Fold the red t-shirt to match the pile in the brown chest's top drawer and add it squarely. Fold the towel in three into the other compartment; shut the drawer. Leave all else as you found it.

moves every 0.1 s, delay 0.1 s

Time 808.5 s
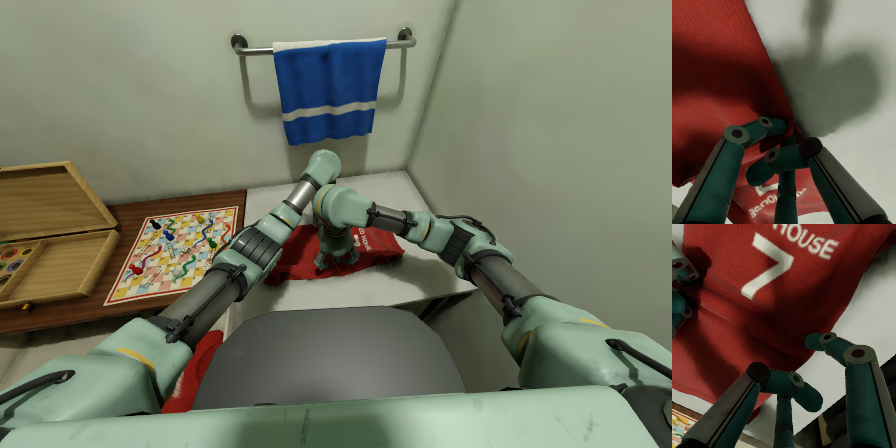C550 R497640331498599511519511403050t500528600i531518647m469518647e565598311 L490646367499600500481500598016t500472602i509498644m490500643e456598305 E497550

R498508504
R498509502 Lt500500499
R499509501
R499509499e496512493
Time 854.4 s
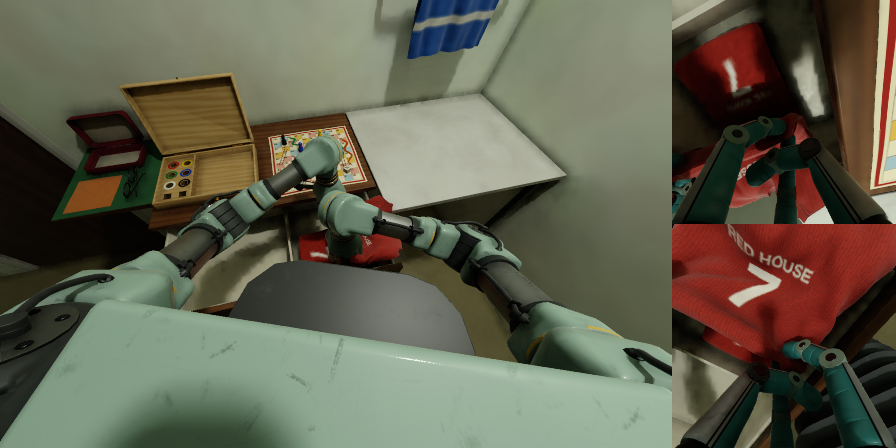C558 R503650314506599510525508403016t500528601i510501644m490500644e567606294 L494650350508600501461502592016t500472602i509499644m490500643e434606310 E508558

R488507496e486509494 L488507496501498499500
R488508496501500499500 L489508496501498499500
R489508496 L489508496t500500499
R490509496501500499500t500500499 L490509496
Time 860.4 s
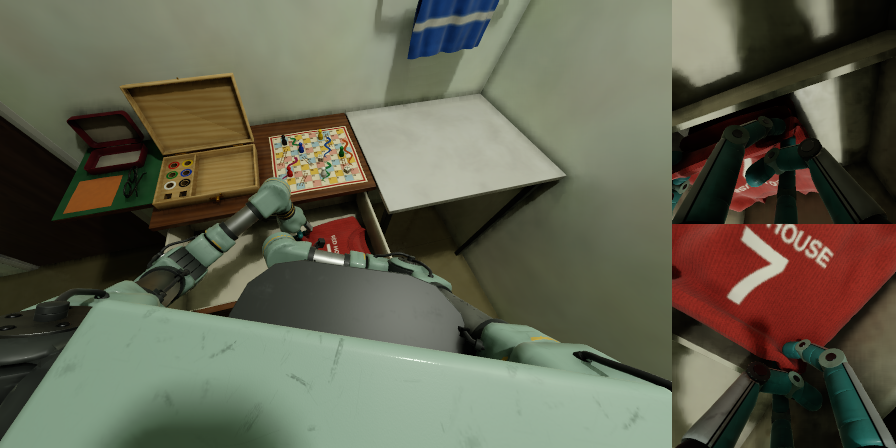C558 R476674306515598513526509404016t500528602i510501644m490500644e536618282 L467674343517599504460503591016t500471602i509499644m490500644e411619288 E508558

hold
hold
L500499500t500500499
Rt500500499
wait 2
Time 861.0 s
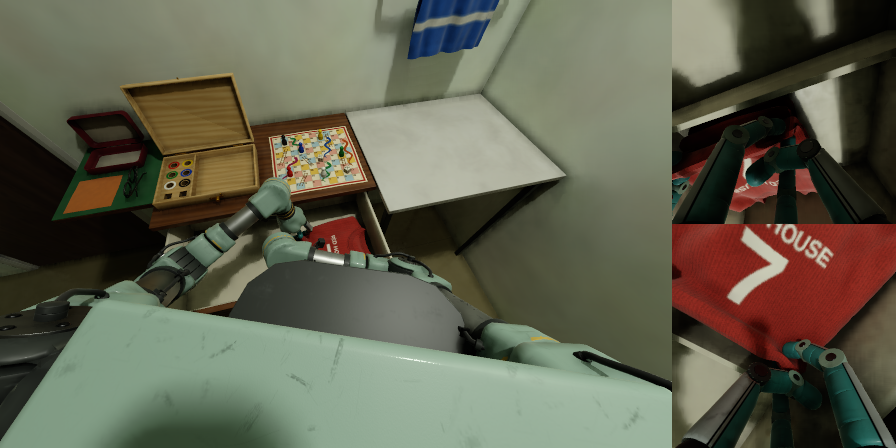C558 R476674306514598513526509404016t500528601i510501644m490500644e536618282 L467675343517599504460503591016t500471601i509499644m490500644e411619288 E508558

L501498499
Lt500500501
Rt500500501
R500499498 L500499499
R499500497 L498499498
R498500497500501500500 L497500497
R497500497 L497500497t500500499
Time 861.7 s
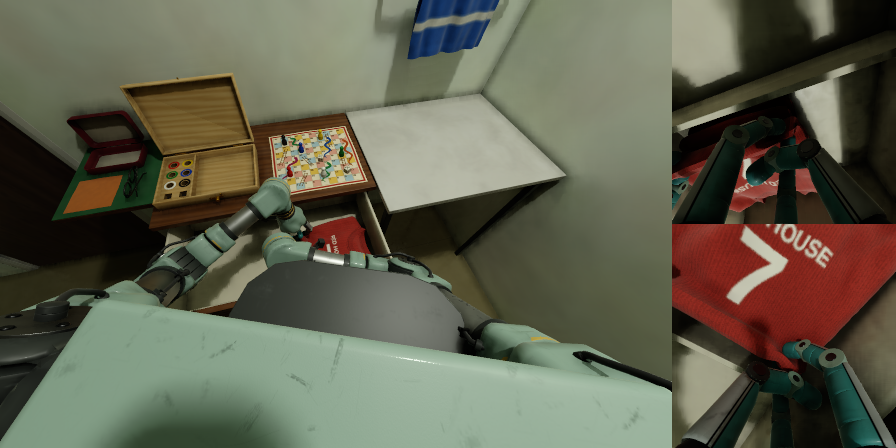C558 R476675306515598513526509404016t500528602i510501644m490500644e536618282 L467675343517599504460503591016t500472602i509499644m490500644e411619287 E508558

Rt500500499 L498500497501500499500
hold
R500499498
L500498499500500500500
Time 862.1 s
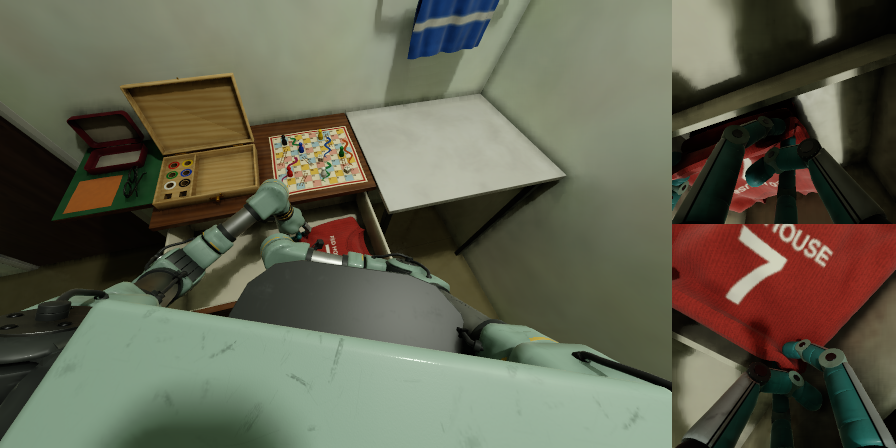C558 R475675306515598513525509404016t500528601i510501644m490500644e535618282 L466675342517598505460503591016t500471601i509499644m490500644e410619286 E508558

Lt500500501
Rt500500501
hold
Li506492502m494491503
Li510490502m490488503
Lt500500499
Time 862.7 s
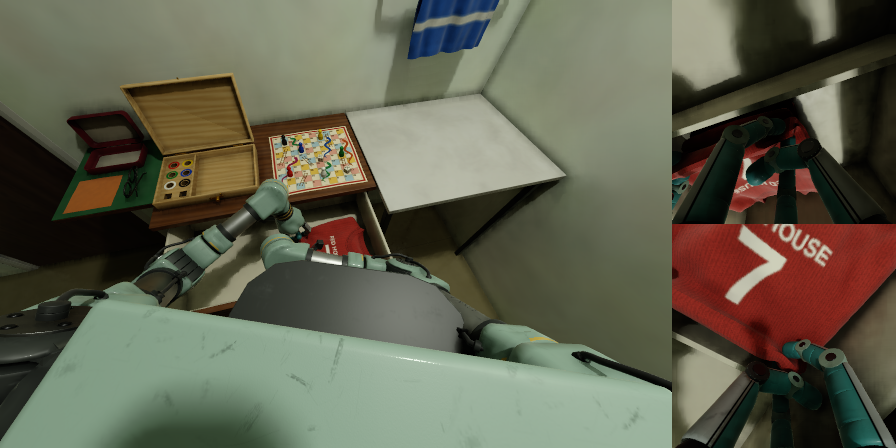C558 R475675305515598513525509404016t500528602i510501644m490500644e535618282 L466675342517598504460503591020t500472602i512495645m488496645e410619287 E508558

Rt500500499 Lm494495501
Li503498501
hold
hold
Lt500500501
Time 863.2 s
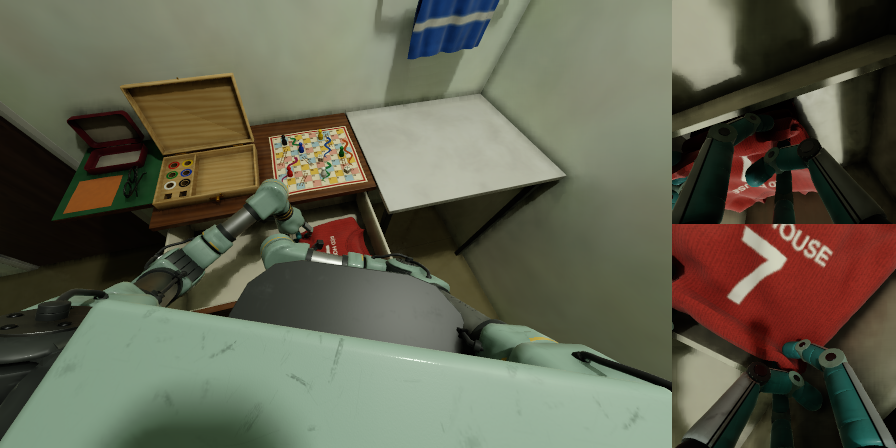C558 R475675305515598513525509404016t500528602i510501644m490500644e535618282 L466675342517598504460503591033t500471602i520489647m481489647e410619287 E508558

Rt500500501
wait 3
Ri510511502m490512502
Rt500500499m490512503
Ri508509502
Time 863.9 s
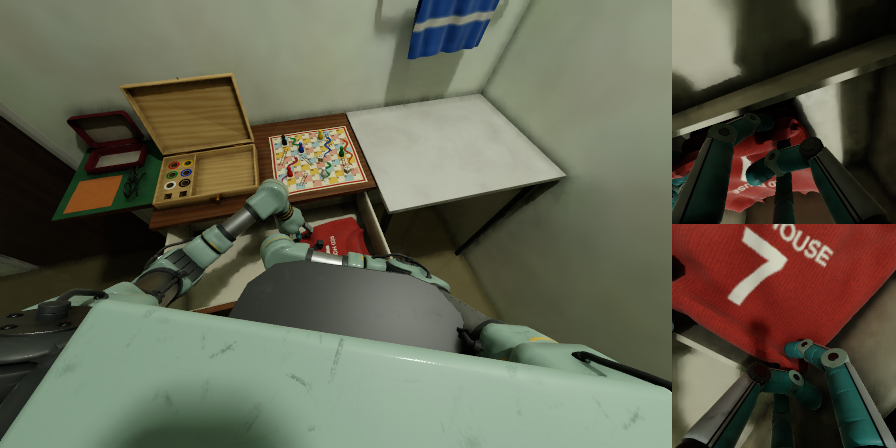C558 R475675305515598513525509404026t500528602i516508645m484508646e535618282 L466675342517598504460503591033t500471602i520489647m481489647e410619287 E508558

hold
hold
hold
Rt500500501
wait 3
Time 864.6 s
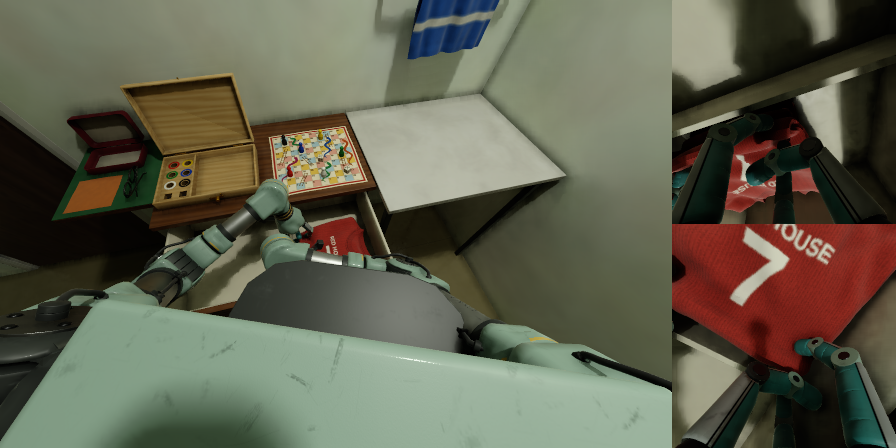C558 R475675305515598513525509404033t500528602i519511646m480511647e535618282 L466675342517598504460503591033t500471602i520489647m481489647e410619287 E508558

R500495499 L500495499
R499492499 L499491499
R498488499 L499488499
R498487499 L498487499
R498486498 L499487499
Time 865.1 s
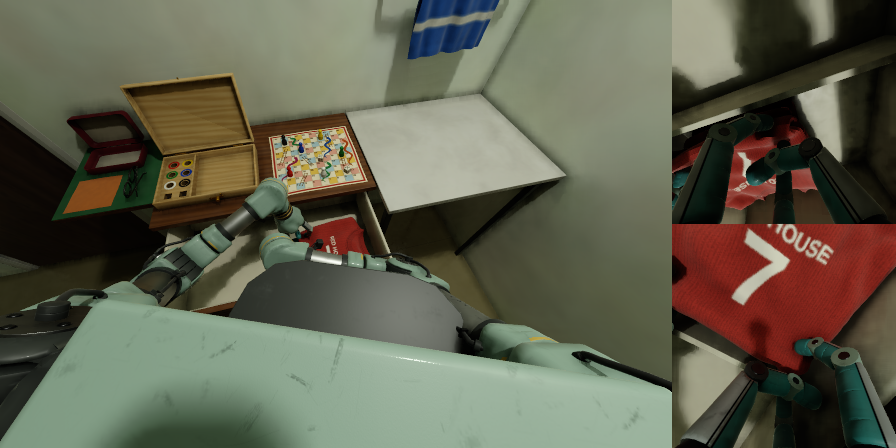C558 R475673305515598513525509404033t500528602i519511646m480511647e535618282 L466673342517598504460503591033t500471602i520489647m481489647e409618287 E508558

R499486499 L498486499
R498486498e496498501 L498486498
R499486499 L498485498
R501481499 L498481498
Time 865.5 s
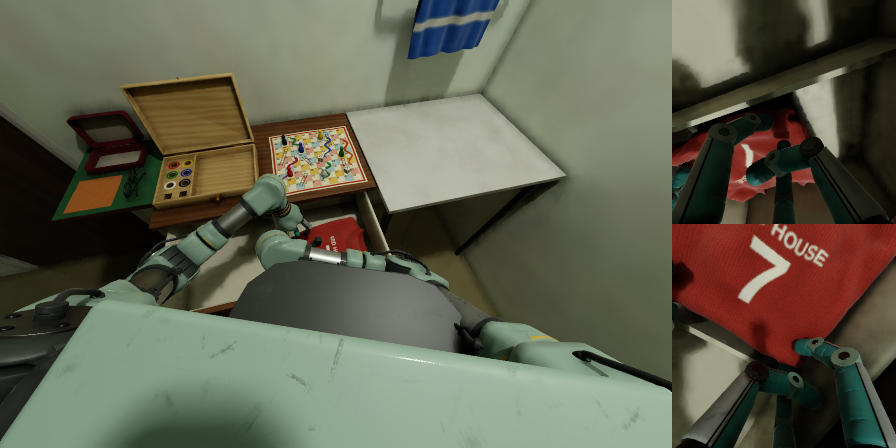C558 R474669305515598513525509404033t500528602i519511646m480511647e534617283 L465669342517598504460503591033t500471602i520489647m481489647e407616288 E508558

R504476500500500501500e506488515 L497476498500500501500e495492507
R506471501500500502500e512480525 L496472498
R508470502499500503500e515473532 L496470498
R509469502e515469533 L496469498499500501500
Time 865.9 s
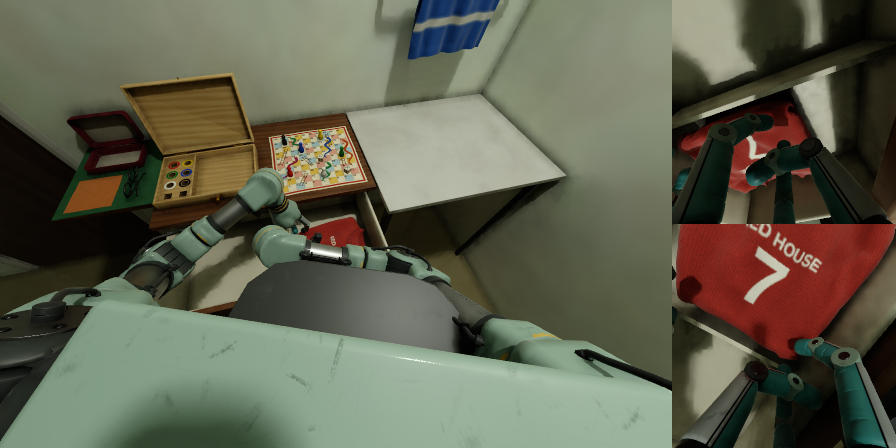C558 R475662306513598513525509404033t500528602i519511646m480511647e537612289 L464662342517598505459503591034t500471602i520489647m481489647e405613290 E508558

R509469502499500502500e514470529 L497469498499500501500
R508469501499500502500 L496468498499500502500
R508469501499500503500 L496469498
R508469501 L496469498
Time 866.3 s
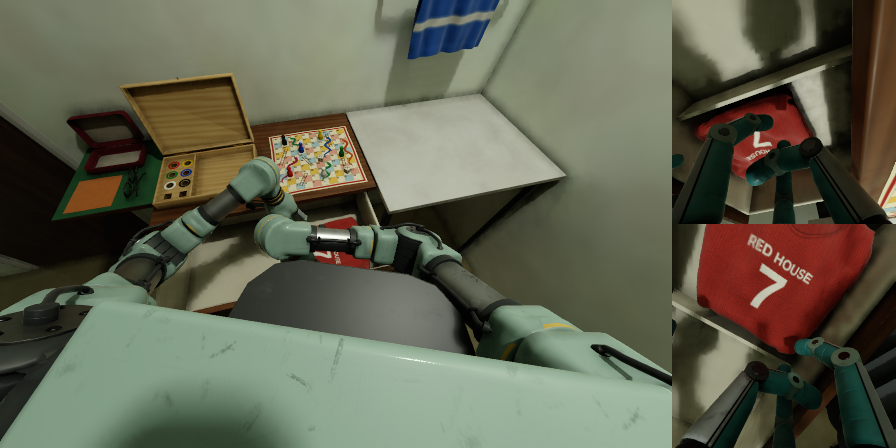C558 R477653306511599512525509404033t500528602i519511646m480511647e541604297 L463653341515599504459503591033t500472602i520489647m480489647e402608294 E508558

R508468501499500503500 L496469498500500501500
R508468502 L496468498500500501500
R508470502499500502500 L496470498
R506478501499500502500 L498477499500500501500
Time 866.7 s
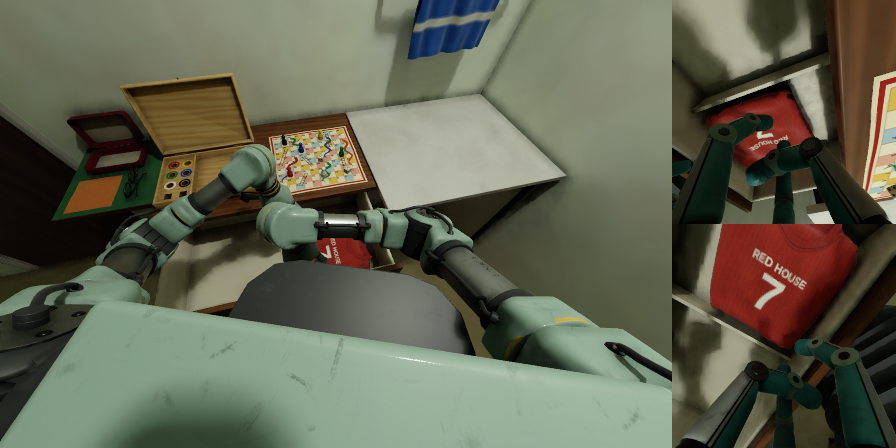C558 R479644307508599511525509404033t500528602i519511646m480511647e544596303 L461644341514599504459502591034t500471602i520489647m480489647e398602298 E508558

hold
R502494499
hold
hold
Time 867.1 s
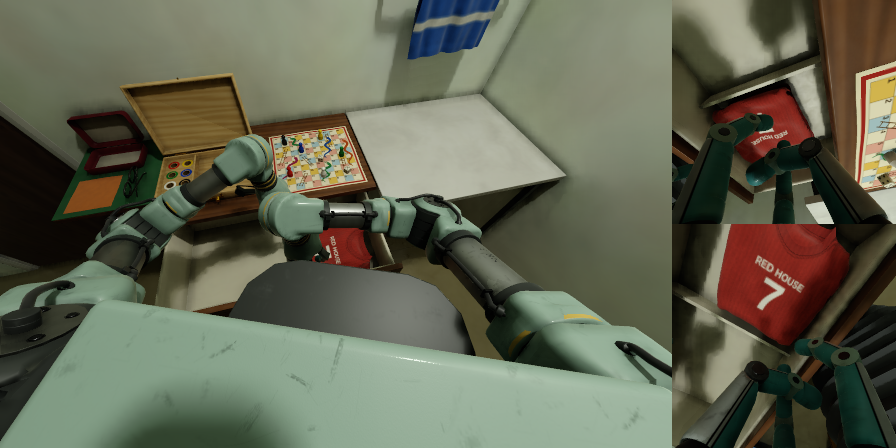C558 R480640307506599511525509403033t500528602i519511646m480511647e545594304 L461640341514599504459502591033t500471602i520489647m480489647e397599299 E508558

hold
R501498499 L500498499
R501494499e499499498 L500494499e503499500
R501488499e499492498 L500487499e503492500
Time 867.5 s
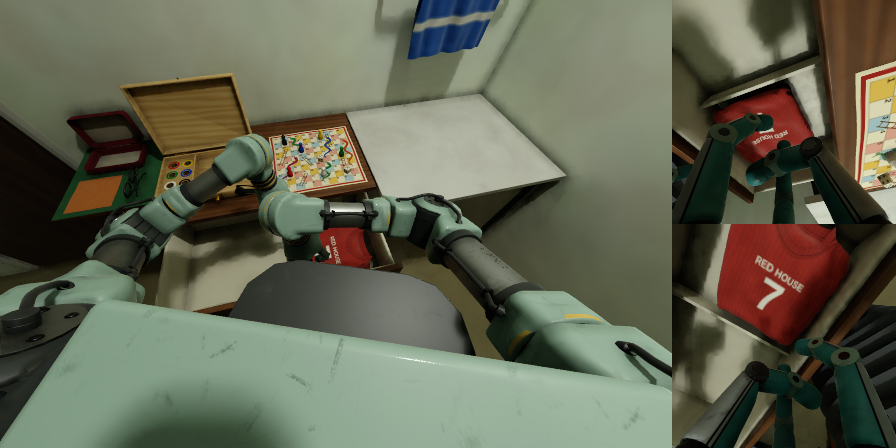C558 R480640307506599510525509403033t500528602i519511646m480511647e545594304 L461640341514599504459502591034t500471602i520489647m480489647e397599299 E508558

R501479499e499483499 L501478498e503482501
R501470499e499473501 L501470498e501473502
R501465499e499468502 L501465499e501468503
R501464498e499467502 L501465499e501468503
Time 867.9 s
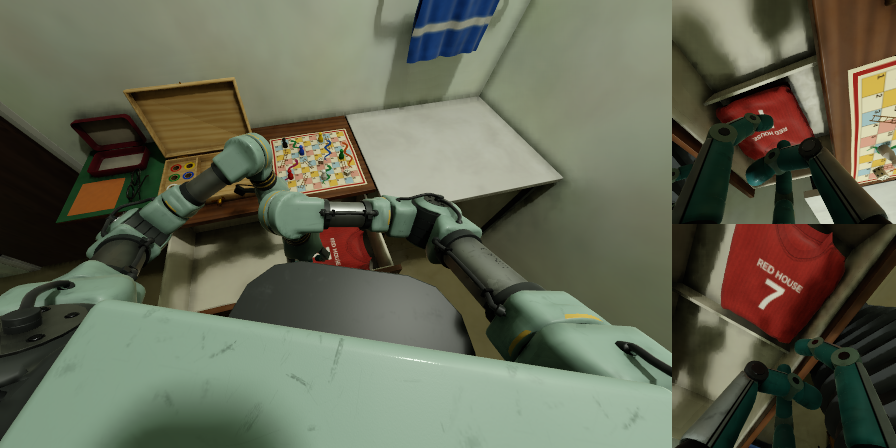C558 R481639307506599510525509403033t500528602i519511646m480511647e545592305 L460639341514599504459502591033t500471602i520489647m480489647e397598299 E508558

R500467498e499469501 L501467499e501470502
R500469499e499472500 L501469499e502472501
R500471499e499474499 L501471499e502473501
R501472499e500474499 L501471499e502473501
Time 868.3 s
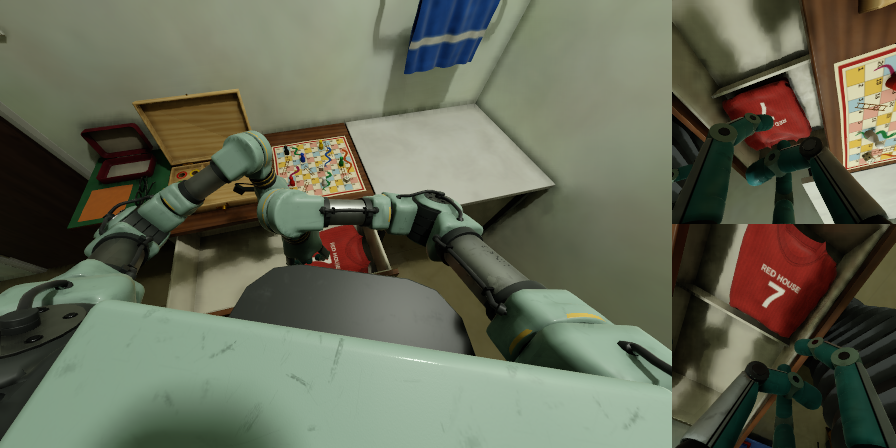C558 R480638307506599510525509403033t500528602i519511646m480511647e545591305 L460638341514599504459502591033t500471602i520489647m480489647e397597300 E508558

R501472499e500474499 L501471499e502473501
R501472499e500474499 L501471499e502473500
R501475499e500477496 L501474499e503475499
R501482499e500485495 L500482499e503482497
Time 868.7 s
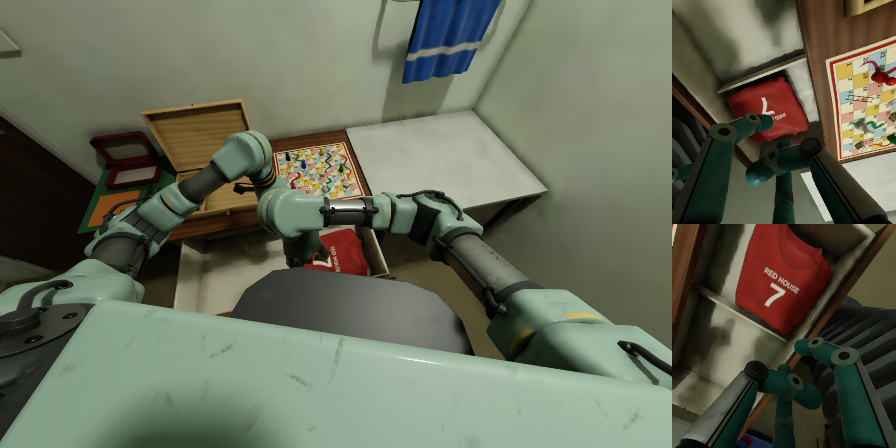C558 R480638307506599510525509404033t500528602i519511646m480511647e545591305 L461638341514599504459502591034t500471602i520489647m480489647e397597300 E508558

Le503490498
L501496498
hold
hold
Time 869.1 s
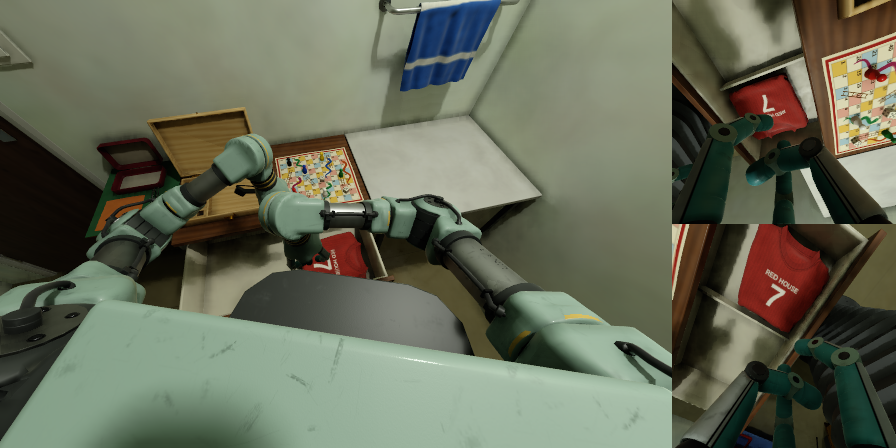C558 R480640307506599510525508404033t500528602i519511646m480511647e545594304 L461640341514599504459502591033t500472602i520489647m480489647e398600299 E508558

R501497499
hold
Rt500498505i498499501m502499500 Lt500502505i498501500m502501500
R506498501t500468536i503501500m498501500 L500498499500500501500t500533537i501499500m498499500
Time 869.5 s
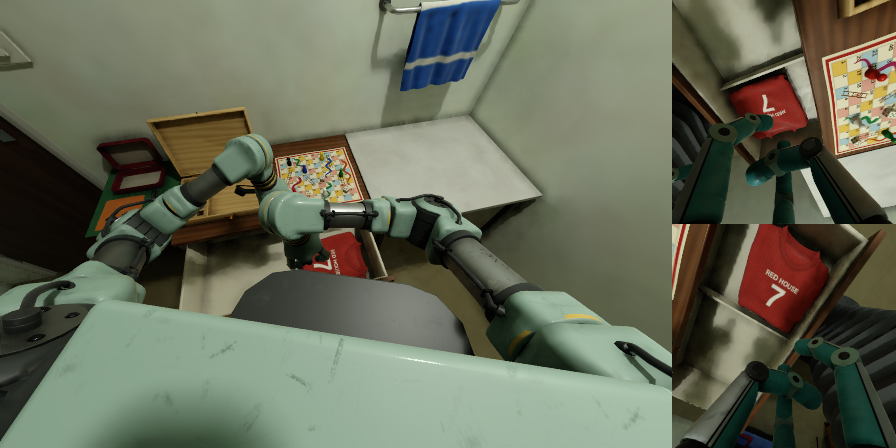C558 R480640307506599510525509403032t500528603i519511647m481511647e545594304 L461640341514599504459502591033t500472604i519489647m481489647e398599299 E508558

R513498504501500501500t500443543i510505500m490506500 L500497498t500556542i509495500m491495500
R520498508t500449531i512507500m488507500 L501497498500501502500t500550530i512493500m488493500
R524498510t500469510 L502497498501502502500t500535511
R526498511501499501500t500486502 L502498498501502502500t500517503
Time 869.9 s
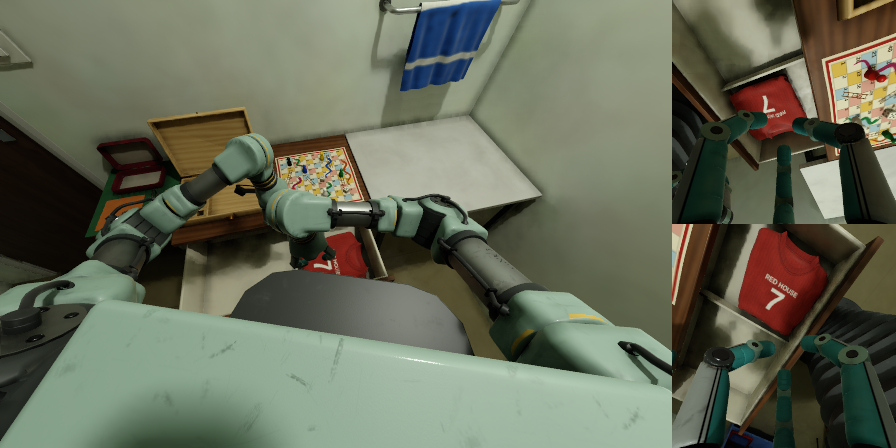C558 R485640309506599511525509404047t500473646i529517647m471517647e550594304 L461640341512599504460502592047t500528646i529483647m471483647e398599299 E508558

R526498511501499501500t500493500e526507495 L501498497501502502500
R527499511502500502500t500495501 L501498497501502502500t500503500
R526498511 L501497497501502503500
R527499511502500501500 L501497498501502503500
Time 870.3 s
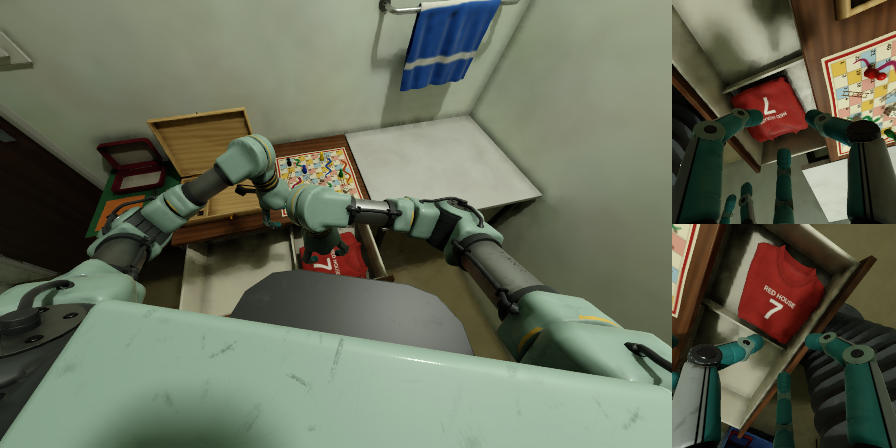C558 R493640313504599513525511404055t500465647i531518647m469518647e559596303 L460640340510599504462500592056t500536647i531482647m469482647e398599300 E508558

R527498511501500501500 L501497498501502502500
R527499511501500501500 L501498498500502502500
R526498511501500502500 L501498497500502502500
R526498512502500502500 L501498497501502502500
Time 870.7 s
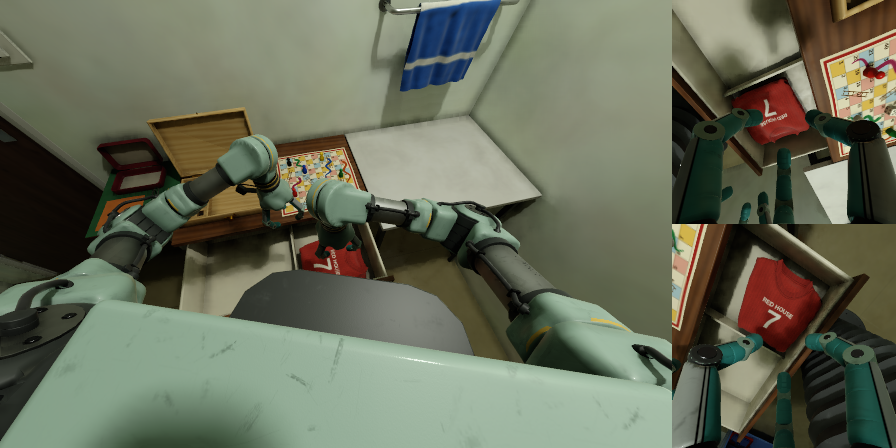C558 R500640317503599513525512404056t500464647i531518647m469518647e566598301 L460640340508600505464498593056t500536647i531482647m469482647e398598301 E508558

R526498511e523509489 L501497497501502502500
R527498511 L501497498501502502500
R527499511501500501500 L501497498501502503500
R527499512502500501500 L501498498501503503500
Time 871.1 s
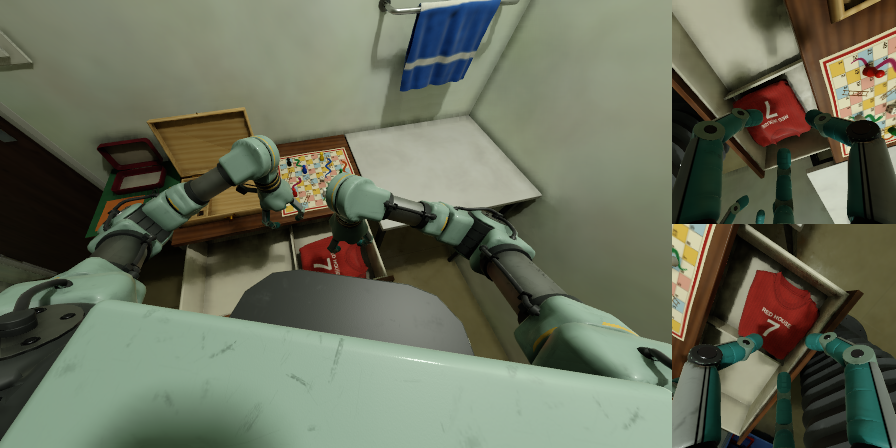C558 R508640321501599515525514404056t500464647i531518647m469518647e574600298 L460639340506600506466497594056t500536647i531482647m469482647e399597301 E508558

R526499512 L502498498
R526499511502500501500 L502498498501502502500
R526498511502500502500 L501498498500502502500
R526498511 L501498497500502502500
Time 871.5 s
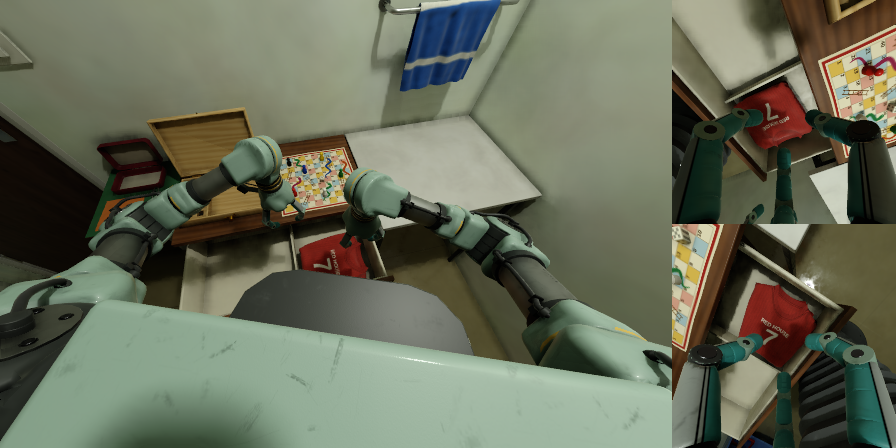C558 R516640325500599517525516404056t500464647i531518647m469518647e580601295 L461639339504600506468495595056t500536647i531482647m469482647e399597302 E508558

R527498511e518507487 L501498497501502502500
R527498511501500501500 L501498497501502502500
R527499511501500501500 L501498498501502502500
R526499511502500502500 L501497498501502502500
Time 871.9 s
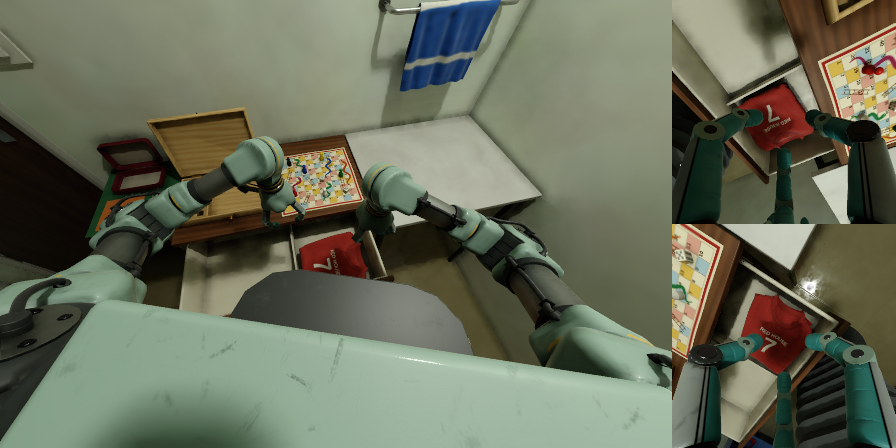C558 R524640329498598517524517405056t500464647i531518647m469518647e586603291 L460639339502600507471494595056t500536647i531482647m469482647e399596303 E508558

R526499511 L501497498501502502500
R526498511 L501497497501502503500
R526498511502500501500 L501498497501502503500
R526498511 L501498497501502502500
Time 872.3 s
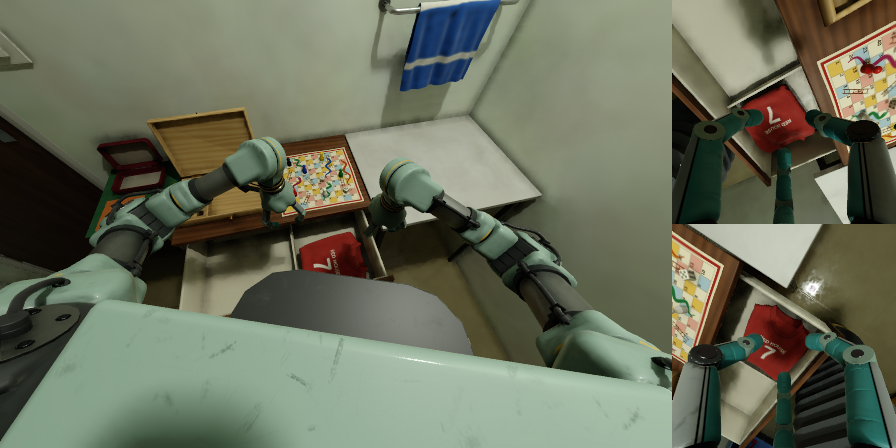C558 R531640332497598519524519405056t500464647i531518647m469518647e591603287 L460639338499600508473492596056t500536647i531482647m469482647e400596304 E508558

R526499511502500502500 L501498498501502502500
R522499509 L501498498500502502500
hold
R507498502
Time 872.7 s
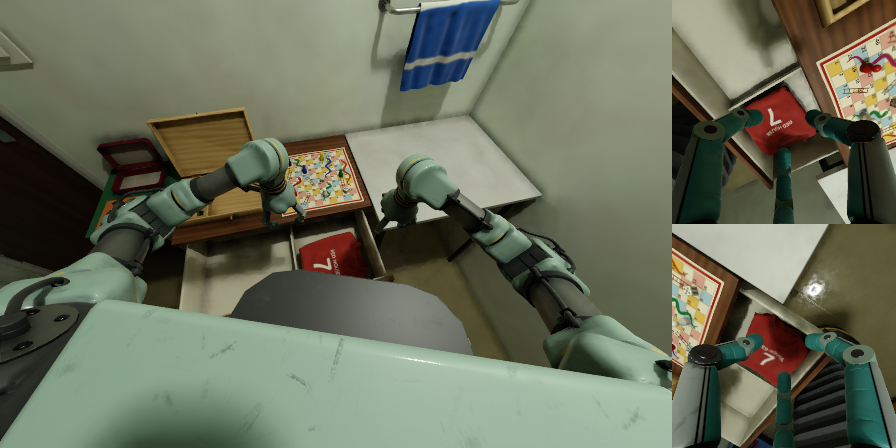C558 R538640336495598520524521405056t500464647i531518647m469518647e595604284 L461639338497600508475492596056t500536647i531482647m469482647e400595304 E508558

Re498503499
hold
hold
hold
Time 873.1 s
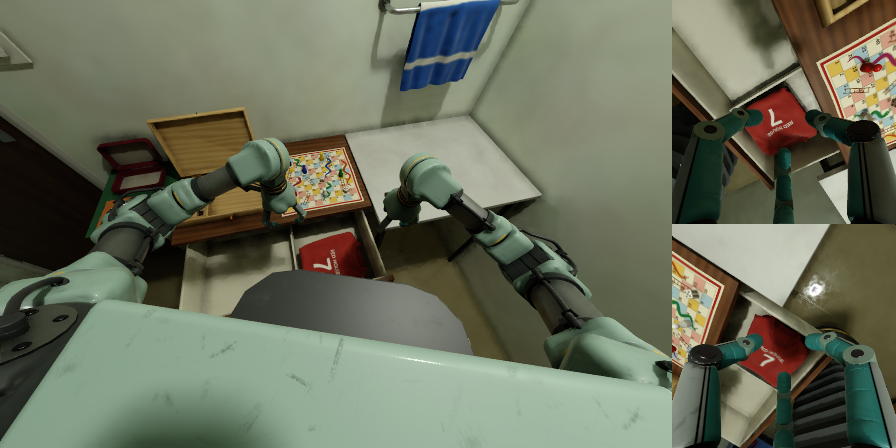C558 R539640336495598520524521405056t500464647i531518647m469518647e595604284 L461639338497600508475492597056t500536647i531482647m469482647e400595305 E508558

hold
R500500499
R500502499 L500498499
R500506499e498507500 Le501504502
R500510499e499512501 Le500505505
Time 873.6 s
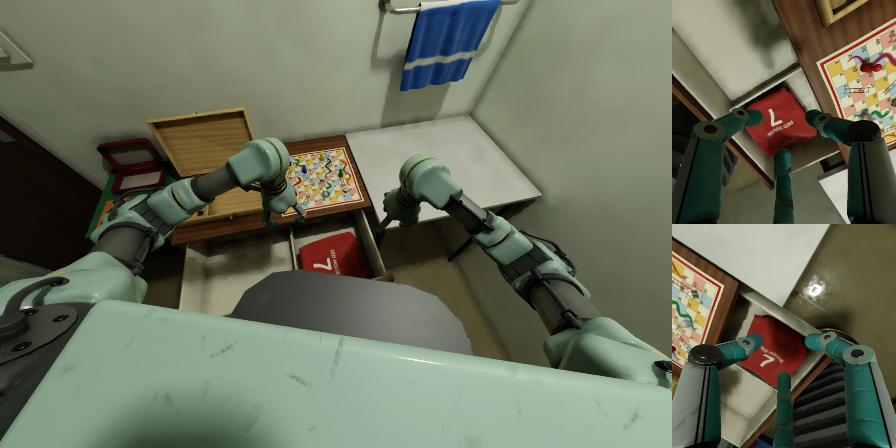C558 R539640336495598520524521405056t500464647i531518647m469518647e595605284 L461638338497600508475492597056t500536647i531482647m469482647e400595305 E508558

R500514499e499517502 Le499506507
R500518499e499520502 Le498505510
R500520499e499523502 Le498504511
R501523499e499525501 L500497499e498503512
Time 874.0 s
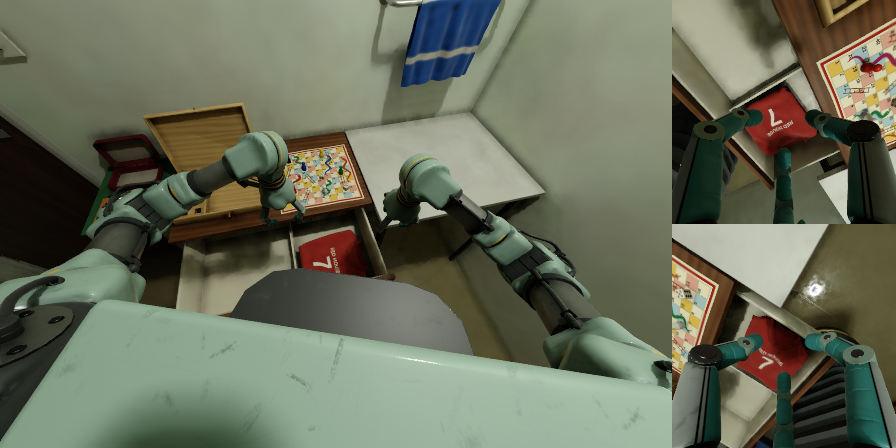C558 R539640336495598520524521405056t500464647i531518647m469518647e595605284 L461633338497600508475492597056t500536647i531482647m469482647e399591307 E508558

R501525499e499528501 Le498503512
R501527499e499529501 Le498503512
R500528499e499530501 Le498504512
R500529499e499530501 Le499504511
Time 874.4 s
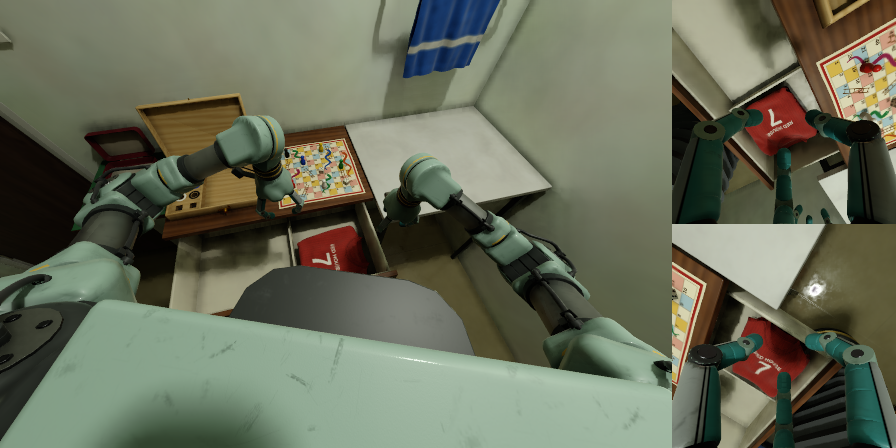C558 R539640336495598520524521405056t500464647i531518647m469518647e595605284 L461624338497600508475492597056t500536647i531482647m469482647e398583311 E508558

R500528499e499530501 Le499504510
R500526499e499529501 Le499504510
R500524499e499527501 Le500504508
R500521499e499524501 L501499499e500503507
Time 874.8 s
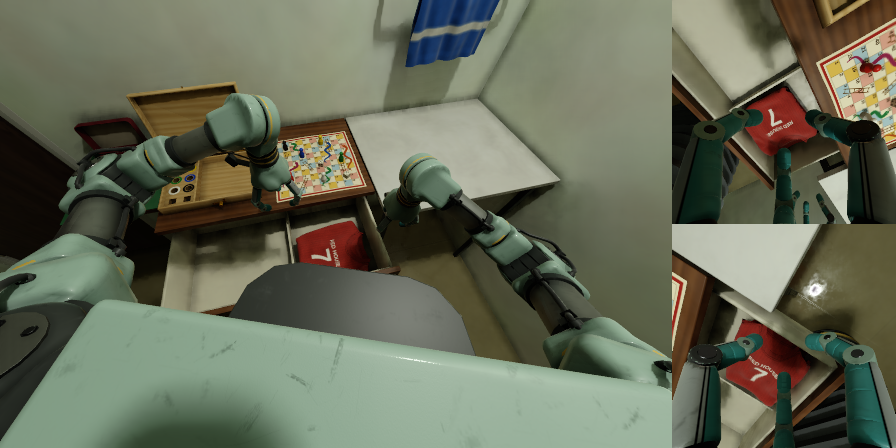C558 R539640336495598520524521405056t500464647i531518647m469518647e595605284 L460615338497600508475492597056t500536647i531482647m469482647e398575313 E508558

R500518499e499520501 Le500503506
R500515499e499517500 Le501503505
R500511498e499513500
R501507499
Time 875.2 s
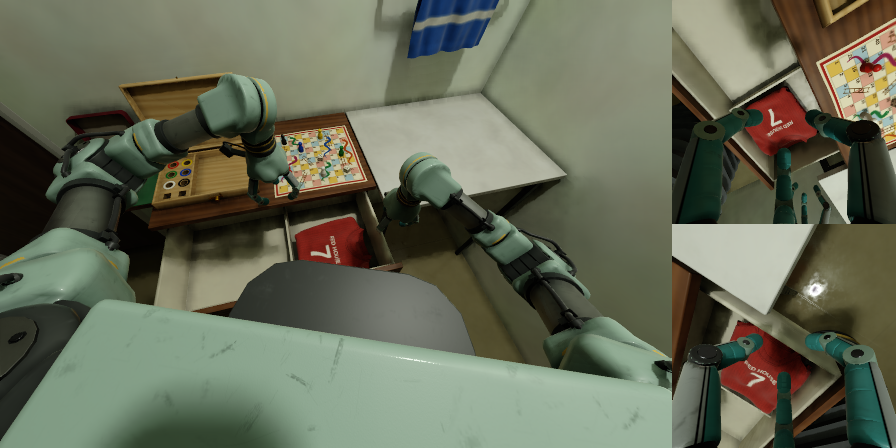C558 R539640336495598520524521405056t500464647i531518647m469518647e595604284 L461609338497600508475492597056t500536647i531482647m469482647e398570315 E508558

hold
hold
hold
hold
R494499501499504501500t500496500i503502500m497502500 L498501497501500500500
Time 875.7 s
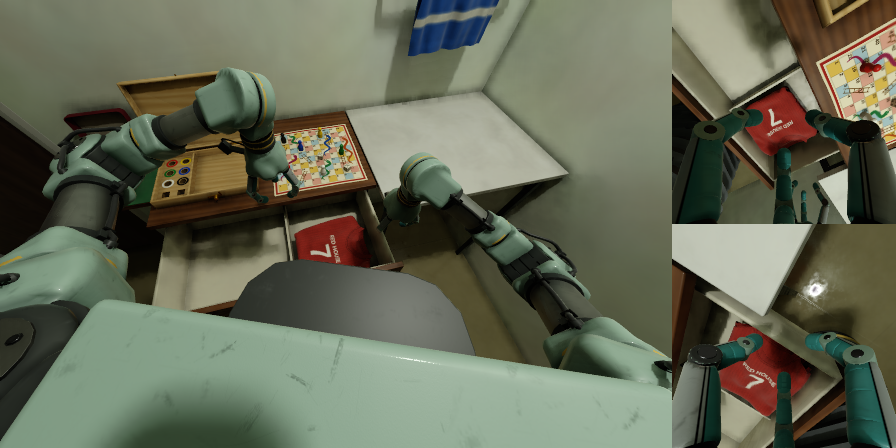C558 R539640336495598520524521405056t500464647i531518647m469518647e595605284 L461608338497600508475492597056t500536647i531482647m469482647e398569315 E508558

R487498503499508501500t500488500i510506500m490506500 L496501495
R482498505499512502500t500481500i517510500m483510500 L493502494
R480498507499514502500t500483500i516509500m484509500 L492502493501500500500
R480498507498515502500 L492502493502500500500
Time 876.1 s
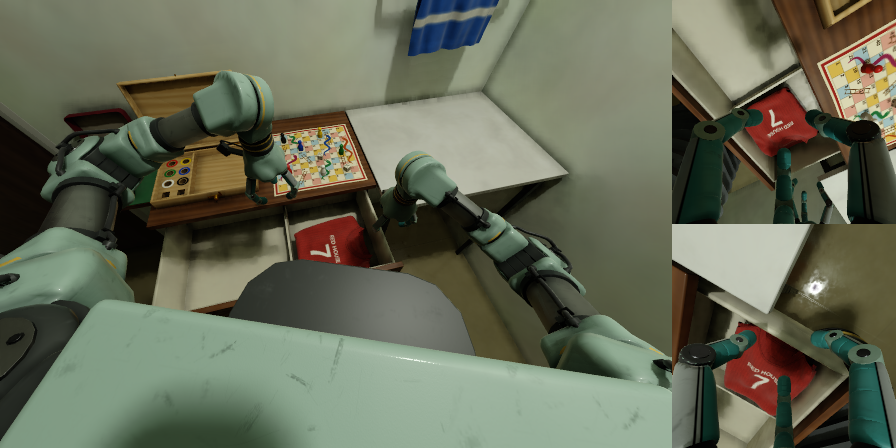C558 R535640337495598520516520403084t500449647i543525647m457525647e591604287 L459609337497600509475491596056t500536647i531482647m469482647e396570314 E508558

R479497507498515502500 L493502493
R480497507498515502500i502501499 L493502493
R479498507498515502500 L493503493501500500500
R480497507499515502500e478499512 L493503493
